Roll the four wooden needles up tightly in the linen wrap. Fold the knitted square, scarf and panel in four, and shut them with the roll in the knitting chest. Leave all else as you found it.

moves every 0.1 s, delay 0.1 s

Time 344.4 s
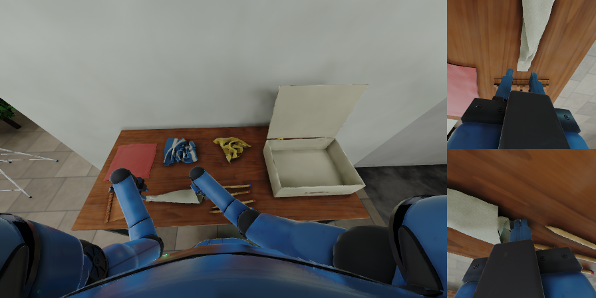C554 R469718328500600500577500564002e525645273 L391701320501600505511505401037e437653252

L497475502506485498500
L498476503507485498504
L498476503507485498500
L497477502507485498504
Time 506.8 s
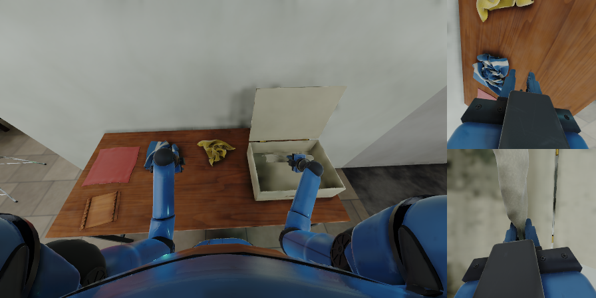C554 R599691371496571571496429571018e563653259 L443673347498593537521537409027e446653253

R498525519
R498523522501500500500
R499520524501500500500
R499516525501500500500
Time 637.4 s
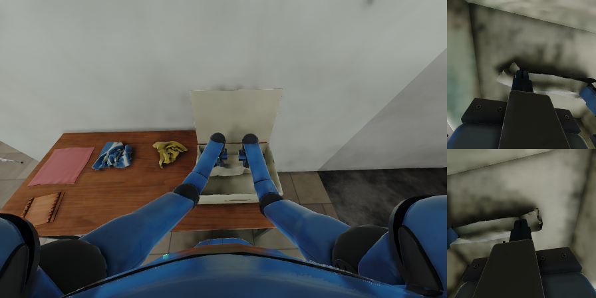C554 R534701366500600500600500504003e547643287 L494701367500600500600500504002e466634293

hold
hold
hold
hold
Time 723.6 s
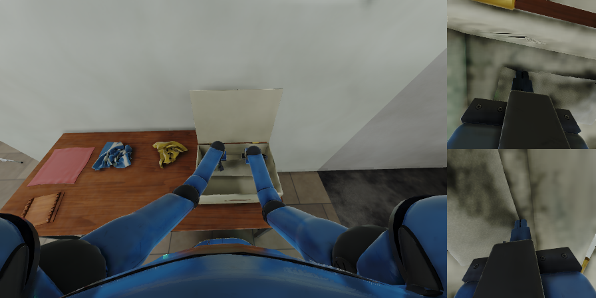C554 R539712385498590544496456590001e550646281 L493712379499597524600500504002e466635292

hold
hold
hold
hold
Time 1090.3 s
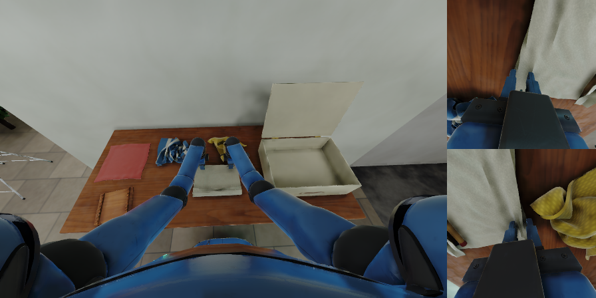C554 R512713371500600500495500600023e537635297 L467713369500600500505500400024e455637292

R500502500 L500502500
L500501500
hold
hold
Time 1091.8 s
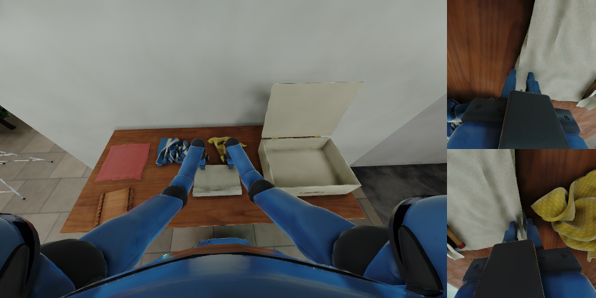C554 R512714371500600501495499600022e536635298 L467714370500600501505501400020e455637293

L500504500499500500500
R500502500499500500495 L500504500499500500496
R501502499 L500504498
R501503498500500500496 L500503497500500500496
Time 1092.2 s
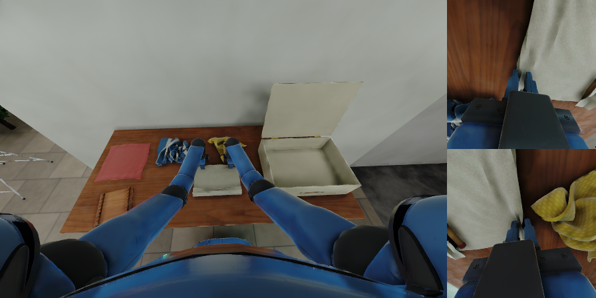C554 R512714371500600500495500600015e536635298 L467714370500600500505500400016e455637293

R500503497 L500504496
R500503497499500500497 L500504496499500500497
R500503497 L500504496
R501503497500500500495 L499504496499500500495
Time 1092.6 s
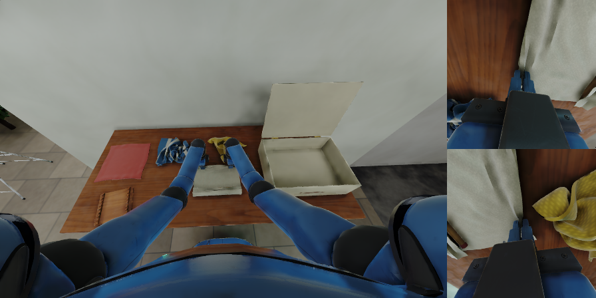C554 R512714370500600500495500600007e537636297 L467714369500600501505501400008e455637292

R501503496 L499504496
L500504496
R500503496 L500504495
R500504496 L500504495
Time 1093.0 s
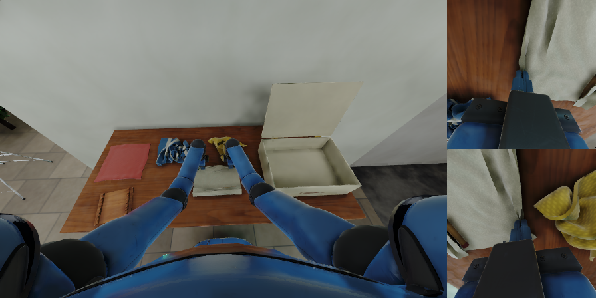C554 R512714369500600501495499600003e537637295 L467714368500600501505501400002e455638290

R500504496 L500504495
hold
R501504497
hold
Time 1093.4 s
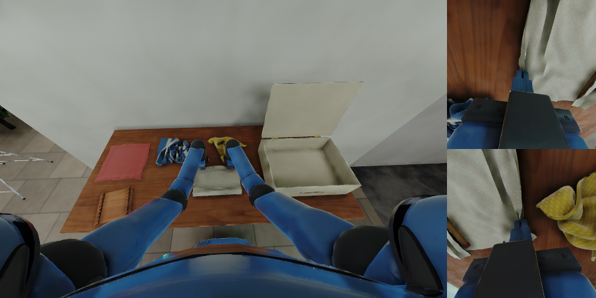C554 R512714369500600501495499600003e537638294 L467714367500600501505501400002e455639290

hold
hold
hold
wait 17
R500501496 L500500496
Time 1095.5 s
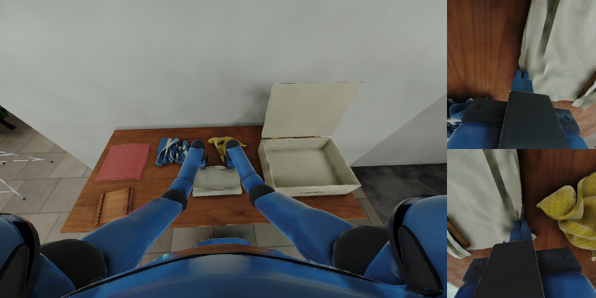C554 R512714368500600501495499600003e537638294 L467714367500600500505500400002e455639290

R501497493 L500496493
R501491491 L500490491
R500485490 L501485488
R500482487 L501482487501500500500
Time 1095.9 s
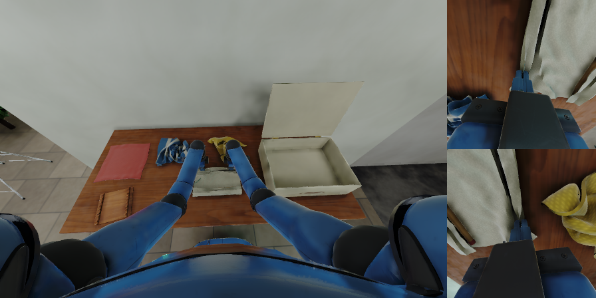C554 R512710364500600501495499600003e539641289 L467710363500600500505500400002e454642284

R501480486501500500500 L501480486502500500500
R501480487502500500500 L501480486502500500500
R501481488502500500500 L501480487502500500500
R500481487502500500500 L500481487502500500500
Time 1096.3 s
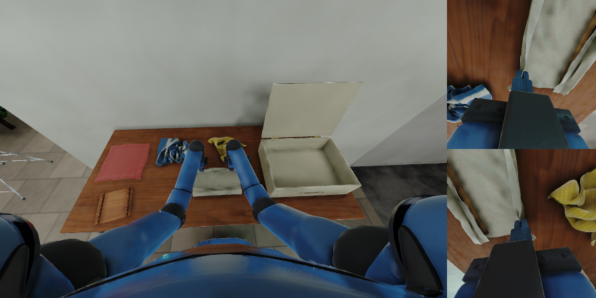C554 R513702359500600503495497600003e540645282 L468701357500600504505504400002e453646276

R500481487502500500500 L500481486502500500500
R501483485503500500500 L501482484503500500500
R501484484503500500500 L501484483503500501500
R501484483503500500500 L501485482504500501500
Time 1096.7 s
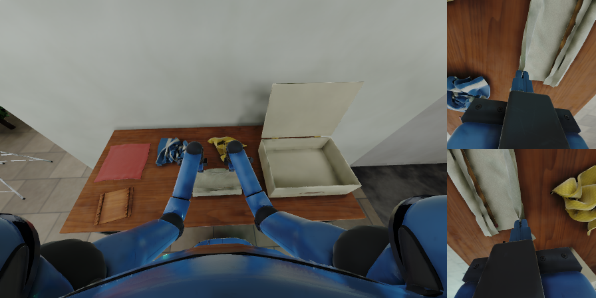C554 R513694352499600508495492600003e542648274 L468693350500600508505508400002e452649268

R501485482504500500500 L501485482504500500500
R501487481504500500500 L501487481503500500500
R501488481503500500500 L501488480503500500500
R501490481503500500500 L501491478504500500500
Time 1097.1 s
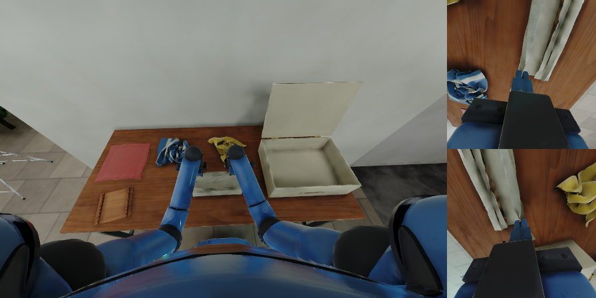C554 R513688344499599514495486599003e545651266 L468687342499599514505514401002e451652259

R501492479504500500500 L501493477504500500500
R501494477504500500500 L501494477503500500500
R501495477503500500500 L501495477502500500500
R501497477502500500500 L501498477502500500500
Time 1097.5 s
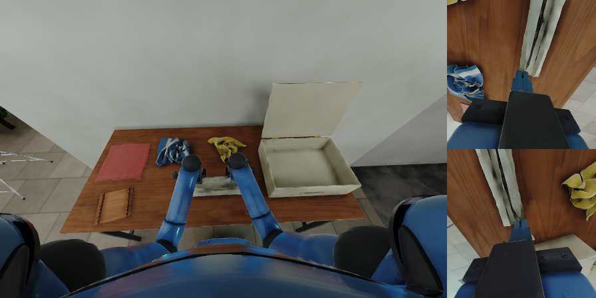C554 R514684335499598519495481598003e548653256 L469684332499598519505519402002e449654248

R501500477502500500500 L501501477502500500500
R501503478 L501504476
R501506477 L501506476
R501508477499500500500 L501508477
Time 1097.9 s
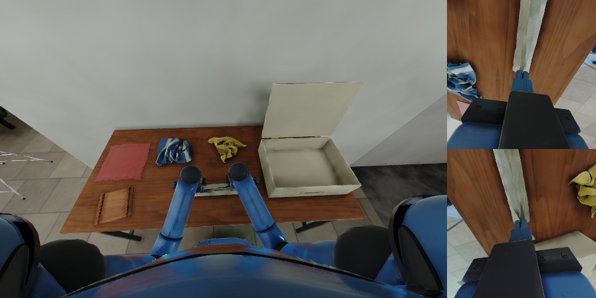C554 R514686324499598521495479598003e553654247 L469686321499598521505521402002e446654237

R501510478 L501509478499500500500
R501513480498500500500 L501512478498500500500
R500515482497500500500 L501515480497500500500
R500517483496500500500 L501517481496500500500
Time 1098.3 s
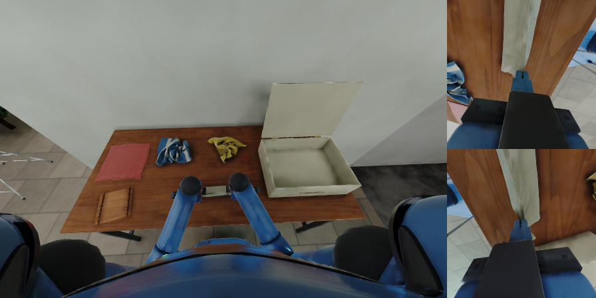C554 R515691316499598518495482598003e557654240 L470691312499598518505518402002e443654229

R501518484496500500500 L501518482496500500500
R501520485496500500500 L501519484496500500500
R501521487496500500500 L501520486496500499500
R501522490496500500500 L501521489496500499500
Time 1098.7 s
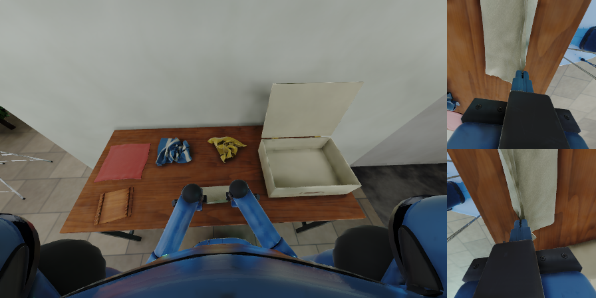C554 R515700309500599512495488599003e559654236 L470699304499599512505512401002e440653224

R500522493496500500500 L500522491497500500500
R500521496 L500522494497500500500
R500518498499500500500 L500520497
R500514498499500500500 L500515499499500500500
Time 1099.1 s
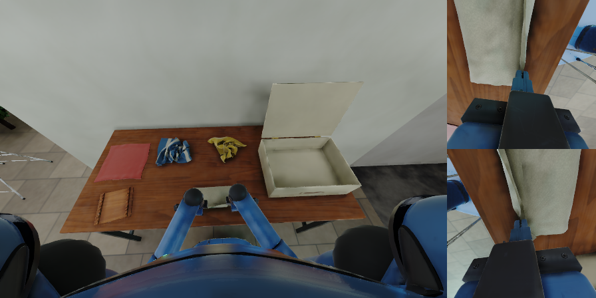C554 R515709307500600508495492600003e560654236 L470709302500600508505508400002e440653223

R500510499499500500500 L500510500
R500505500 L500505500
L500501500
hold
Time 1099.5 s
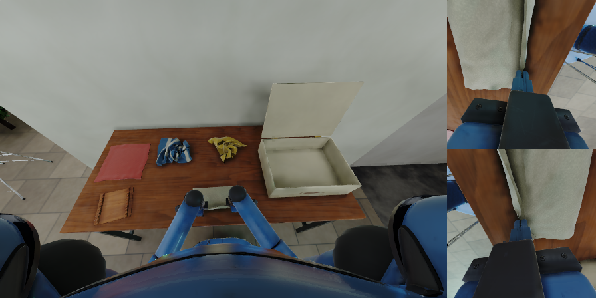C554 R515712307500600507495493600003e560654236 L470712302500600507505507400002e440653223

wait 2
R500500499 L500500499
R501501498500500500510 L500501498500500500510
R501501498 L501501498
R500500498
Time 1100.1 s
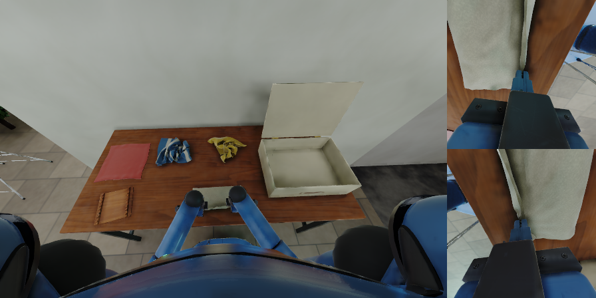C554 R515712306500600507495493600003e560654235 L470712301499600507505507400002e440653223

L500500499
hold
hold
hold
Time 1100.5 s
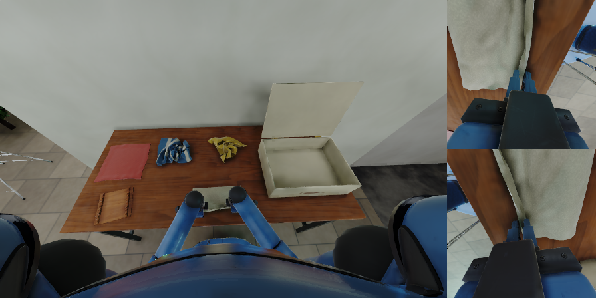C554 R515712306500600507495493600013e560654235 L470712301499600507505507400012e440653223

R500500496 L500500497
R501500492 L500500493
R501500491 L500500490
R500500492 L501499491
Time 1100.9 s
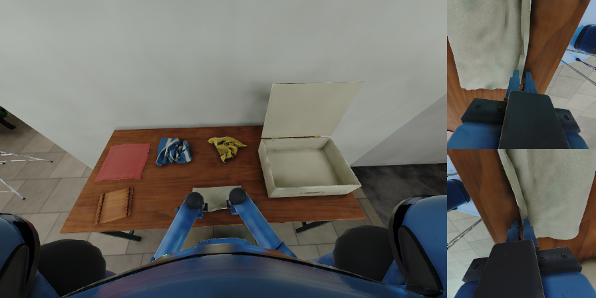C554 R516712303500600507495493600013e561653233 L470712298499600507505507400012e438652221

R500499495 L501499495
R500500498 L500500498
hold
R500500500
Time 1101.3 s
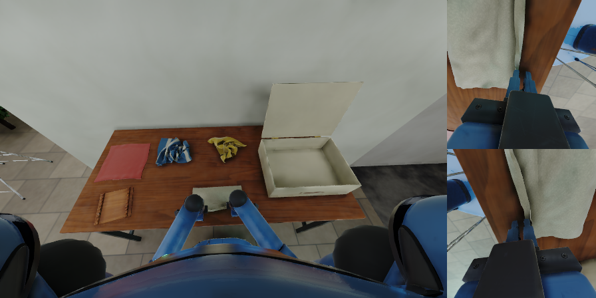C554 R515712302500600507495493600013e562653233 L471712297499600507505507400012e438652220

hold
R500499500 L500499500
R500495500 L500495500
R500491500500500500505 L500490500500500500505
R500485500 L500485500
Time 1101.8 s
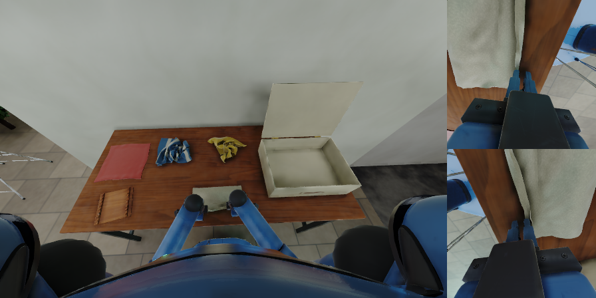C554 R515711302500600507495493600013e562653233 L471711297500600507505507400012e438652220

R500481501500500500513 L500481502499500500513
R499480507499500500500 L501480508
R497481513498500500509 L501482514499500500511
R495486518498500500500 L502487520498500500500
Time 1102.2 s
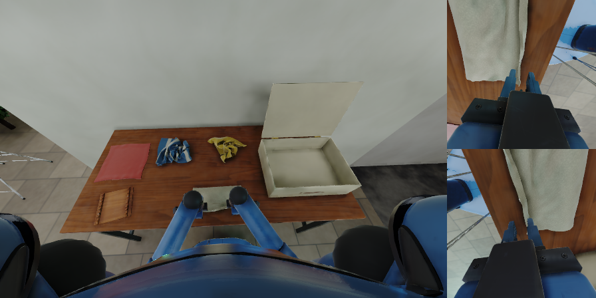C554 R515703304500600506495494600033e560654236 L471703300500600507505507400032e440653224

R494492522497500500510 L502492524497500500509
R494494524497500500500 L502494526497500500500
R495493524497500500508 L503494526497500500508
R495495524498500499500 L503494525498500500500
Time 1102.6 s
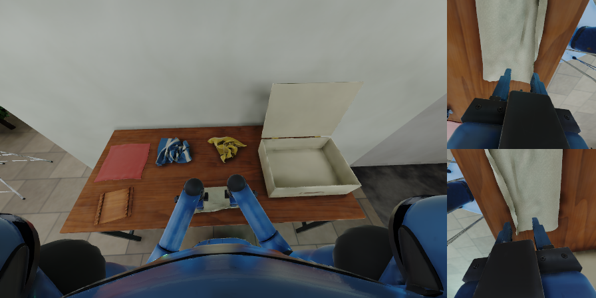C554 R513699313500600502495498600051e553654246 L472699310500600503505503400050e445654236

R494497524499500499507 L503496525498500500507
R495500524499500500500 L503500526
R495503524 L503503525500500500504
R496509519 L502508520
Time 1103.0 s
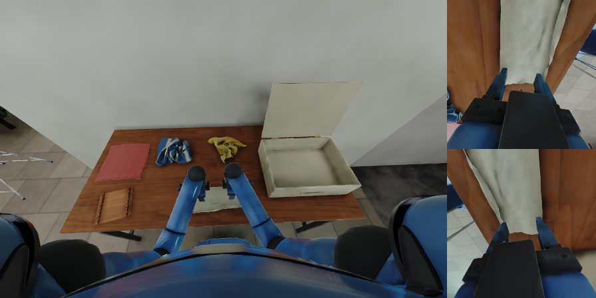C554 R510698324500600500495500600060e548653256 L473698321500600500505500400063e449654247

R498513512 L501513513
R499512505 L500513506
R499509501501500500503 L500510501
R500505499
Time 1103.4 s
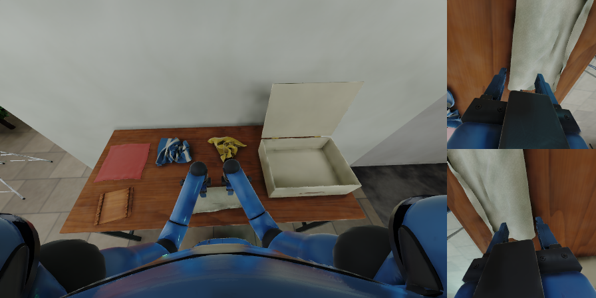C554 R509703329500600500495500600060e546653258 L473703326500600500505500400063e450654250

hold
R500500500 L501500500
hold
L500500500
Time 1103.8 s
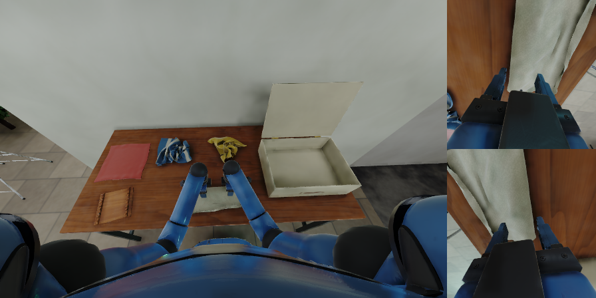C554 R509704329500600500495500600063e547653258 L473704326500600500505500400063e450654250

hold
hold
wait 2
R500502501500500500505 L500502501500500500506
R500504502 L500504502
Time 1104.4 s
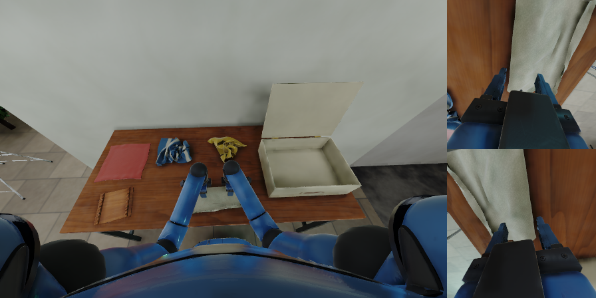C554 R509704329500600500495500600063e547653258 L473704326500600500505500400063e450654250

R500505501 L500505501
R500506500 L500506500
R500507500 L500507500
R500507500 L500507500
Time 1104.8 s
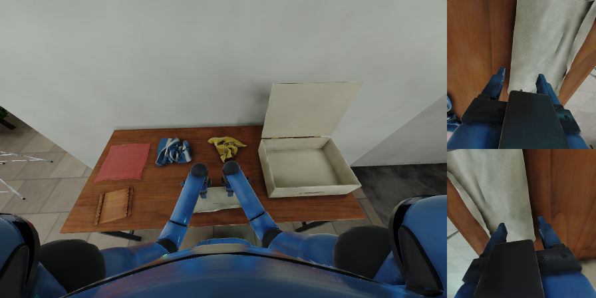C554 R509707329500600500495500600068e547653258 L473707326500600500505500400069e450654250

R500507500 L500507499
R500508500 L500508499
R500507500 L500507500
R500506500 L500506500
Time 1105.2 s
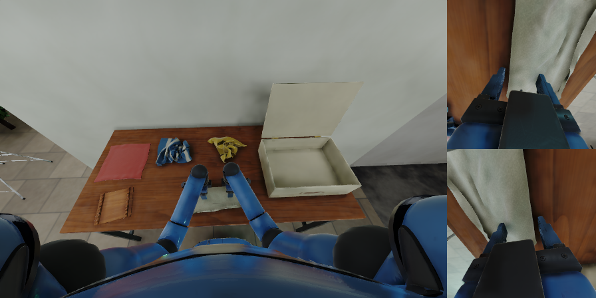C554 R509711329500600500495500600068e547653258 L473711326500600500505500400069e450654250

R500506500 L500506500
R500505500 L500505500
R500503499 L500503500
R500502500 L500502500
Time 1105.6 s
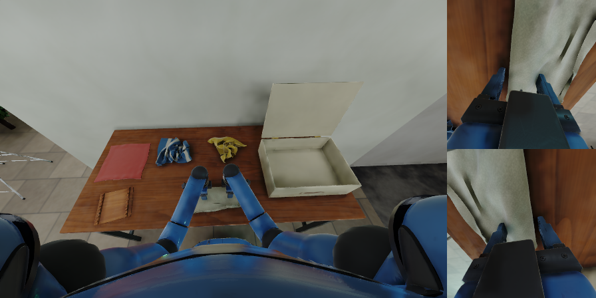C554 R509713329500600500495500600068e547653258 L473713326500600500505500400069e450654250

R500501500
hold
R500500500500500500497 L500500500500500500497
hold
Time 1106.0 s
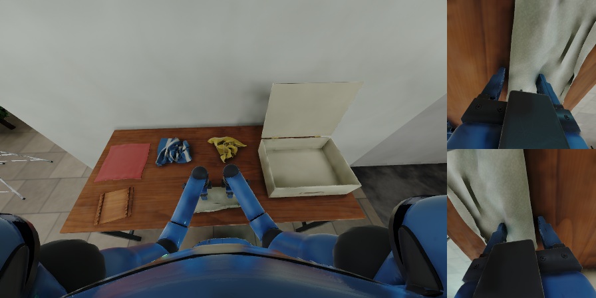C554 R509713329500600500495500600068e547653258 L473713326500600500505500400069e450654250

hold
hold
R500500500500500500497 L500500500500500500497
hold
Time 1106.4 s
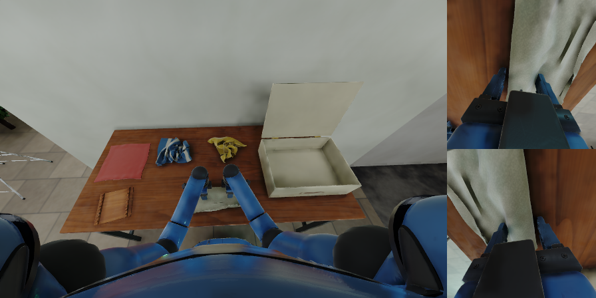C554 R509713329500600500495500600062e547653258 L473713326500600500505500400062e450654250

R500499500500500500497 L500500500500500500497
hold
R500500499500500500497 L500499500500500500497
hold
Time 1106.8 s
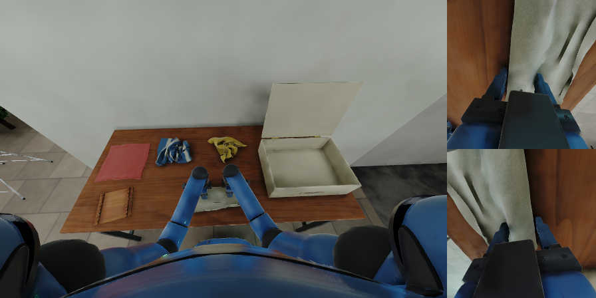C554 R509713329500600500495500600056e547653258 L473714326500600500505500400056e450654250

R500500500500500500497 L500500500500500500497
hold
R500499500500500500497 L500500500500500500497
hold
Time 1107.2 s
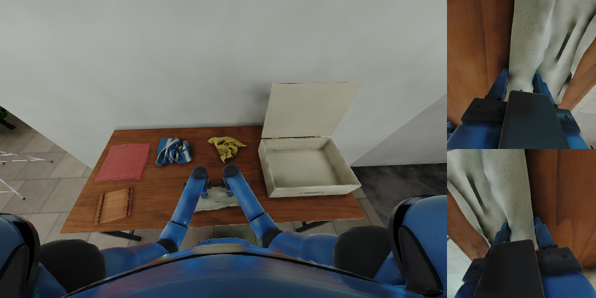C554 R509713329500600500495500600050e547653258 L473714326500600500505500400051e450654250

R500500500
R500500500500500500497 L500500500500500500497
hold
R500500500500500500497 L500500500500500500497
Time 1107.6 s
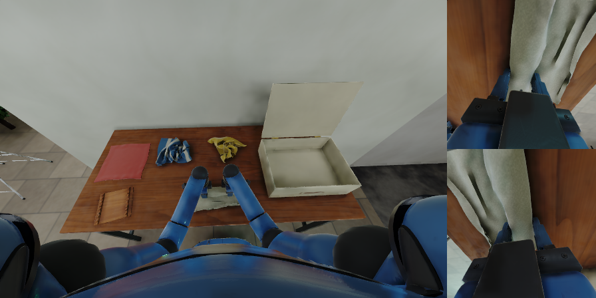C554 R509713329500600500495500600047e547653258 L473714326500600500505500400048e450654250

hold
R500500500500500500497 L500499499500500500497
hold
L500500500
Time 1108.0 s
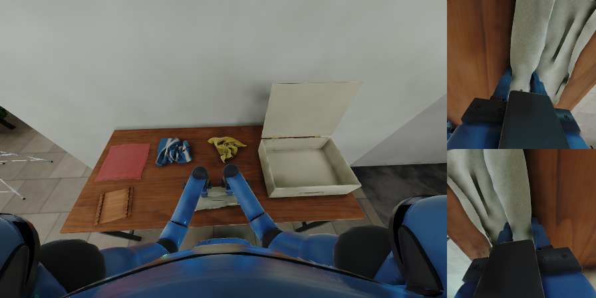C554 R509714329500600500495500600042e547653258 L473713326500600500505500400042e450654250

R500500500500500500497 L500500500500500500497
hold
hold
L500500499500500500497
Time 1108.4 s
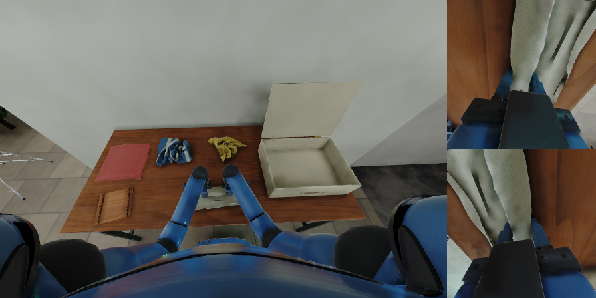C554 R509713329500600500495500600042e547653258 L473713327500600500505500400039e450654250

R500500500
hold
hold
hold
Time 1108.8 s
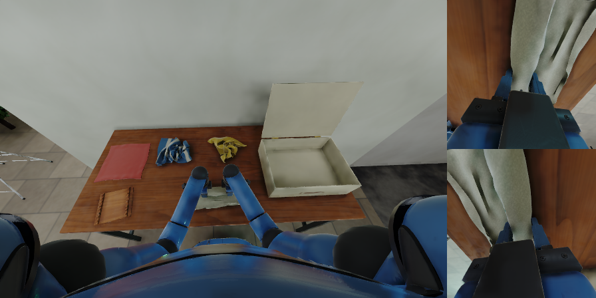C554 R510713329500600500495500600042e547653258 L473713326500600500505500400039e450654250

hold
hold
hold
hold
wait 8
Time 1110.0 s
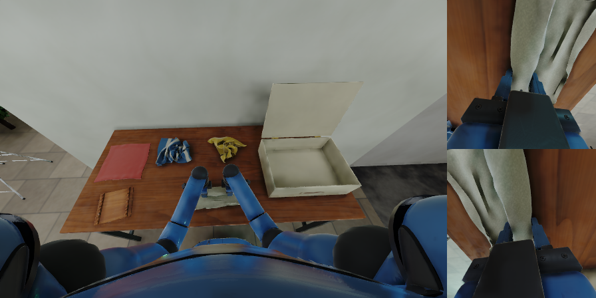C554 R509713329500600500495500600041e547653258 L473713326500600500505500400039e450654250

hold
hold
L500501500
hold
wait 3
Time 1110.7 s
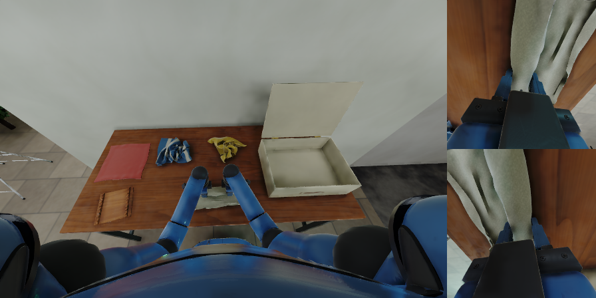C554 R509713329500600500495500600041e547653259 L473713327500600500505500400039e450654250

hold
R500499500 L500500500
L500499500
R500499500
R500498500 L500499499
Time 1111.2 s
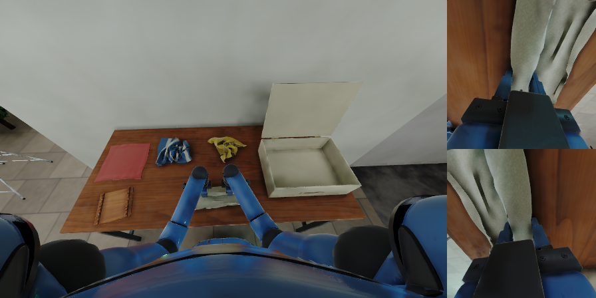C554 R510713329500600500495500600041e547653258 L473713327500600500505500400038e450654250

R500498500 L500498499
R500497500 L500498500
R500497500 L500497500
R500497500500500500497 L500497500500500500497
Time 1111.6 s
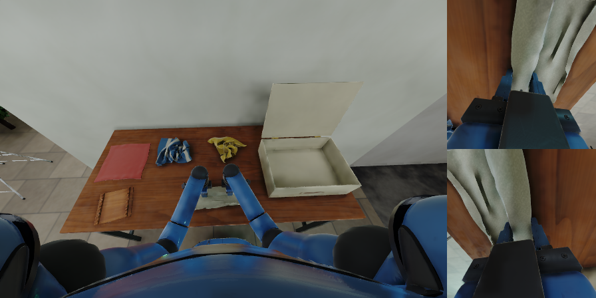C554 R509712329500600500495500600040e547653258 L473712327500600500505500400038e450654250

R500496501 L500497500
R500496501 L500496500
R500495500 L500495500
R500494500 L500494500500500500497
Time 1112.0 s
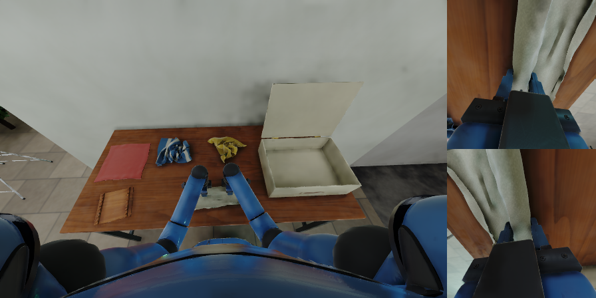C554 R510711329500600500495500600039e547653258 L473711326500600500505500400035e450654250

R500494499 L500493500
R500493500500500500497 L500493500500500500497
R500493500 L500493500
R500493500500500500497 L500493500500500500497
